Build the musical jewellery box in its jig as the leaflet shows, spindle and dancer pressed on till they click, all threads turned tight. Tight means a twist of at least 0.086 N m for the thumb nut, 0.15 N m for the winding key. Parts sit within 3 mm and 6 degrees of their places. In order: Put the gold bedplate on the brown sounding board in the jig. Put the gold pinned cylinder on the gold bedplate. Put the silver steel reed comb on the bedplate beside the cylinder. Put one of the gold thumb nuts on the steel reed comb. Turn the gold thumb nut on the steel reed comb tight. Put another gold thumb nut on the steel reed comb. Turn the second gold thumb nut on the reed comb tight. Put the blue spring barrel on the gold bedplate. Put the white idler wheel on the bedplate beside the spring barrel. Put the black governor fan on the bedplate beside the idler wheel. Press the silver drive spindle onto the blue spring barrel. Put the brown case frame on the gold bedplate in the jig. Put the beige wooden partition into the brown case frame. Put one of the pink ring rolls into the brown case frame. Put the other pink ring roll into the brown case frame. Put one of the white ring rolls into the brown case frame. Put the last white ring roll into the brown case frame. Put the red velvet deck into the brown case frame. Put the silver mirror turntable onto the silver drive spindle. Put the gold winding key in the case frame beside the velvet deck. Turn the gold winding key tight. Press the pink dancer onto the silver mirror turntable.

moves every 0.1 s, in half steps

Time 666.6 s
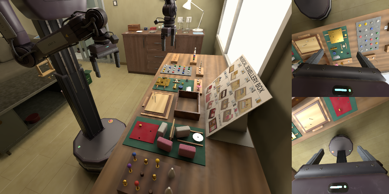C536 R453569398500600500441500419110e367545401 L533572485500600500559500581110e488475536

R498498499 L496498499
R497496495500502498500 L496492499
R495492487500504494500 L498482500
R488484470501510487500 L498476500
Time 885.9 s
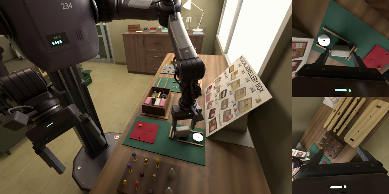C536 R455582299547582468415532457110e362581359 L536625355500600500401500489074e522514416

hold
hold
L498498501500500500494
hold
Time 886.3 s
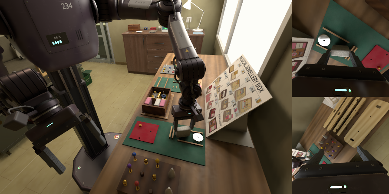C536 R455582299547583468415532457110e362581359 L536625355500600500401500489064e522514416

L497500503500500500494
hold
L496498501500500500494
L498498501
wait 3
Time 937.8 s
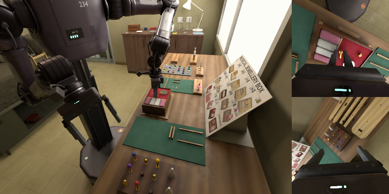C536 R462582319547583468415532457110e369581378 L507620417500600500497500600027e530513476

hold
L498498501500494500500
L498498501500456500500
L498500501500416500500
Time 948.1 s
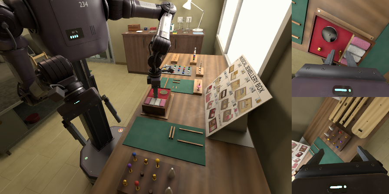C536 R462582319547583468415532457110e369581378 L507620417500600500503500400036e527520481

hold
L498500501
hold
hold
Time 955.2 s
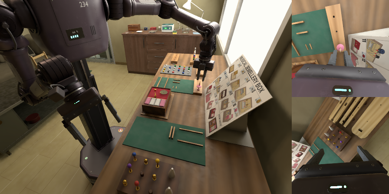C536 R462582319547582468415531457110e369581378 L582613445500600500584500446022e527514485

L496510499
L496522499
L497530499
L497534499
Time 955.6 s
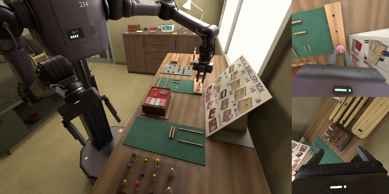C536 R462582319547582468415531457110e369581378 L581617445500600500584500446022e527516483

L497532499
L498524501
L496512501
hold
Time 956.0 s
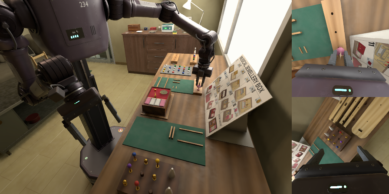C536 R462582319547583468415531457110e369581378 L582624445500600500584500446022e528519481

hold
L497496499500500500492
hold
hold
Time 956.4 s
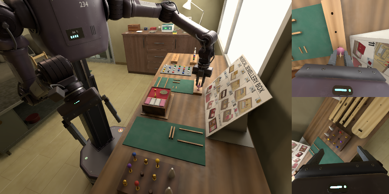C536 R462582319547583468415531457110e369581378 L582624444500600500584500446022e528519481

hold
L496498501499500498492
L496498501499500498494
L498498501500500500496
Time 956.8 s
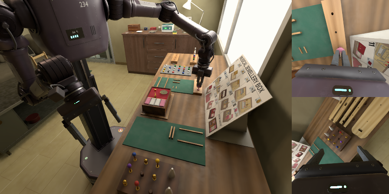C536 R462582319547582468415531457110e369581378 L581624445500600500584500446009e527519482

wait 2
L496498499500500500497
L496498499500500500497
L496498501500500500497
L498498501500500500497
L498498501502500499497
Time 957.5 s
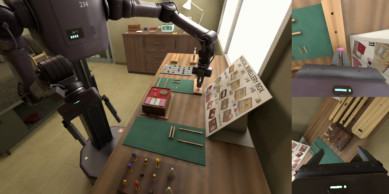C536 R462582319547582468415532457110e369581378 L582624445500600500584500446008e527519482

L497498499502500499497
hold
L498494501
L498480501
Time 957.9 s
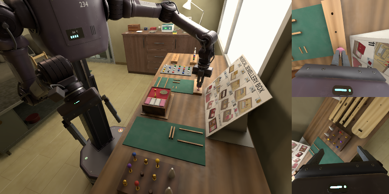C536 R462582319547583468415531457110e369581378 L582624445500600501584501446008e528519481

L496460499
L486432496
L475414494500500500497
L449420486500496500500
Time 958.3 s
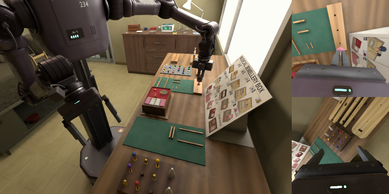C536 R462582319547582468415531457110e369581378 L579610444500600500584500446008e526514487

L423438478500490500500
L406464473500486500500
L399484469500486500500
L394496469499488503500e491494518
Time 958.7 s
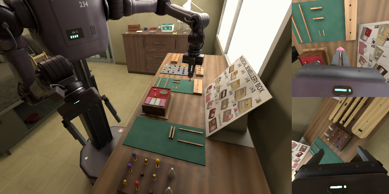C536 R462582319547582468415532457110e369581378 L563602439501600500588500453008e521511497

L393500467499488503500
L393500467500486500500
L394500469500488500500
L399498469500488500500
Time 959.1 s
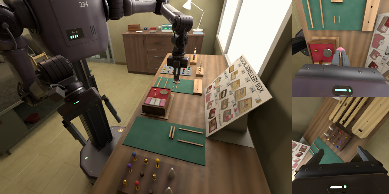C536 R462582319547583468415531457110e369581378 L537602431501600500593499462008e520511499

L406500473500488500500
L429506478499492503500
L453512487499494503500
L477514495
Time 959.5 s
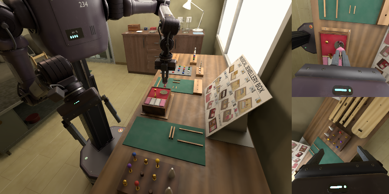C536 R462582319547583468415532457110e369581378 L521603426500600500595500469008e521512496

L491514499
L498510501
L500506500
L497504499
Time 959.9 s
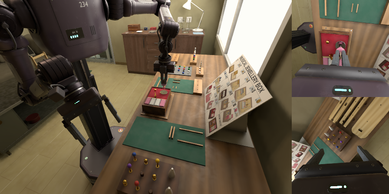C536 R462582319547583468415531457110e369581378 L521606426500600500595500469008e522513496

hold
hold
hold
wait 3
L498506501
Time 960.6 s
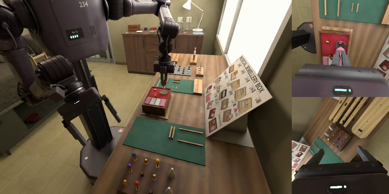C536 R462582319547583468415531457110e369581378 L521606426500600500595500469008e522513495

L498514501
L498518501
L498516501
L498512501
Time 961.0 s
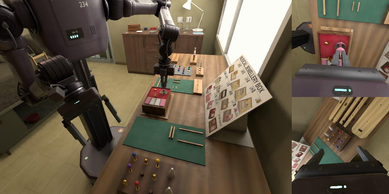C536 R462582319547583468415531457110e369581378 L521610426500600500595500469008e522514495

L498510501
L497508499
L497504499
L498502501
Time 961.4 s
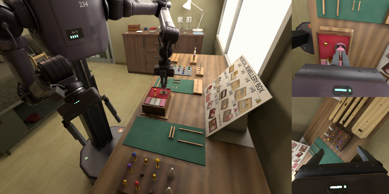C536 R462582319547582468415532457110e369581378 L521612426500600500595500469008e522515494

hold
hold
L498506501
L498510501
L498516501
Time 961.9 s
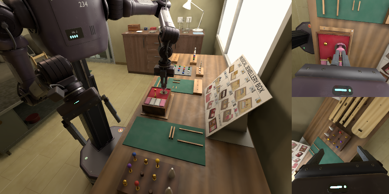C536 R462582319547582468415532457110e369581378 L521612426500600500595500469008e522515494

L498520501
L498524501e505502490
L498528501
hold
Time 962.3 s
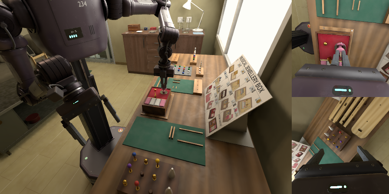C536 R462582319547582468416532457110e369581378 L521612426501600500595499469008e523515493

hold
L497522503
L497514503
L497508503
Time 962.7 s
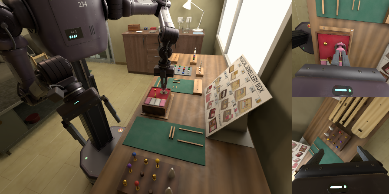C536 R462583319547582468415532457110e369581378 L521612426501600500595499469008e523515494

L497502503500498500512
L497500503
hold
hold
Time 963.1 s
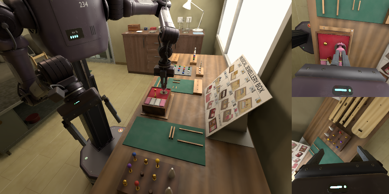C536 R462582319547583468415531457110e369581378 L521612426500600499595499470008e522515494

hold
hold
L497496499
L497484499
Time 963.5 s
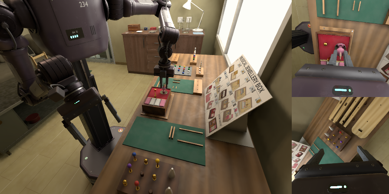C536 R462582319547583468415531457110e369581378 L521612427500600500595500470020e522514494

L497468499
L495442498
L487426492500500500540
L462442471500500500540
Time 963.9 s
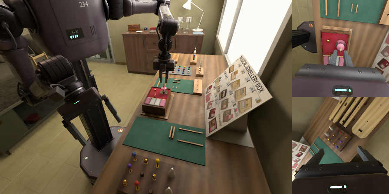C536 R462582319547582468415531457110e369581378 L520601426500600499595499470020e521512496

L434468451500500500540e533484436
Re504500499 L422484440503502501540e542474412
Re503500497 L422488438502500499540e539466398
L420490441500500500533e531460392
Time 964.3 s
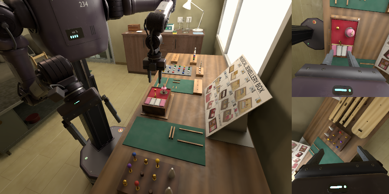C536 R462582319547583468415531457110e369581378 L505596413501600500595499470051e529507478

L421490443e519454383
Re503500501 L422492444e510466382
L429492448e502474394
L446494459e495474419
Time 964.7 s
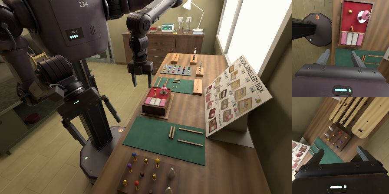C536 R462582319547582468415532457110e369581378 L490594402501600500595499469070e532499453

L466496476e493484449
L484496491e494494477
hold
L499500503
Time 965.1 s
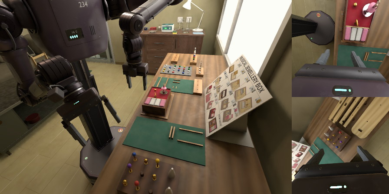C536 R462583319547583468415532457110e369581378 L484594398500600500595500469070e531496446

hold
hold
hold
L498498501
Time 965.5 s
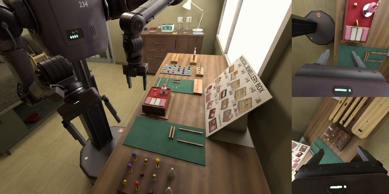C536 R462582319547582468415532457110e369581378 L484594398500600500595500469070e531496446

hold
hold
hold
hold
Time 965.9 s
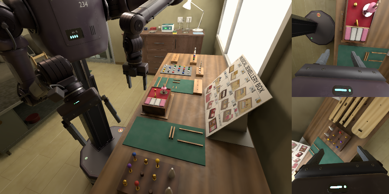C536 R462582319547582468415532457110e369581378 L484594398500600500595500469070e531496446

done
